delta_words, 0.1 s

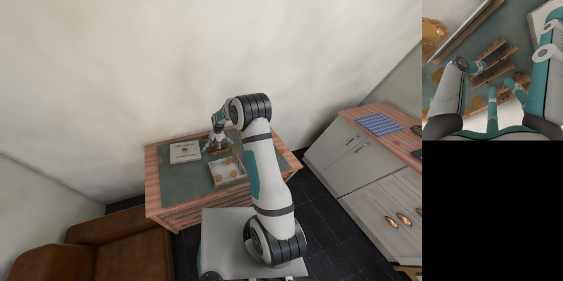R 39 797 627, -2 100 6, -29 -6 95, 49, tips 0 -33 147, 111 -36 131, 19 26 147, -19 26 147, -113 -37 129. Base. Camera 899, 0 77 64, 100 0 0

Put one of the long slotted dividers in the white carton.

R down 8 close 6t500504500i502499498m497496500r503497500l499499499 B500500500
